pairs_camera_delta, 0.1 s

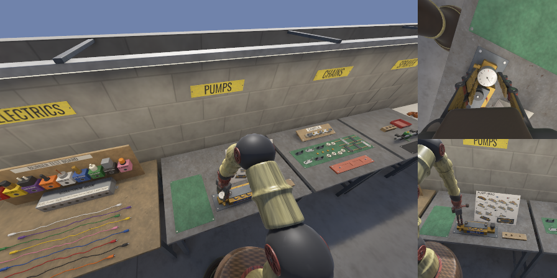R 92 391 974, 0 73 69, -70 -49 52, 51. Base. Camera 1058, 0 -72 -69

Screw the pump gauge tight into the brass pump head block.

position x=+0 y=+0 z=+0 rotation rx=-0.1 ry=-0.3 rz=+0.3 grip=-10 | base forward=+0 left=+0 turn_left=+0.0
